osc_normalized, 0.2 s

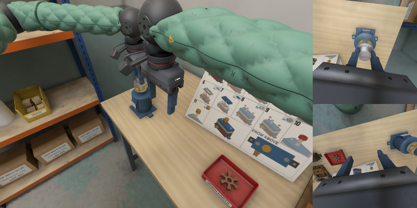R 548 198 231, 0 0 -100, -12 99 0, 73. L 580 417 177, 1 0 -100, 2 100 0, 33. Camera 378 -70 520, 36 63 -68, 86 -51 -2

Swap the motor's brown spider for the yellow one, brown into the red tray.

[-0.002, 0.000, 0.001, 0.000, 0.000, 0.000, -0.33, 0.003, 0.001, -0.061, 0.000, 0.000, 0.000, 1.00]
